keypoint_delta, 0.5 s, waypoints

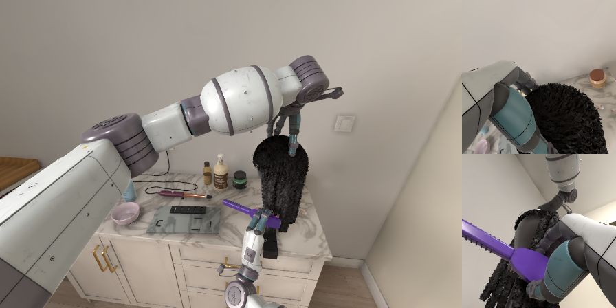R 122 568 533, 49 -6 87, -1 -100 -7, 53, tips 20 19 153, 29 92 155, 6 93 155. L 179 289 623, 1 100 2, 21 1 -98, 119, tips 22 13 151, 30 -129 154, 6 -130 154. Base. Head 6 29. Camera 750, 0 48 88, 100 0 0

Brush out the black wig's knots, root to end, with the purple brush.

R479565467489546482505577510t506553483i500465489m501479494 L498509499491498506504502485t496495501i497516503m500505501 B500500500
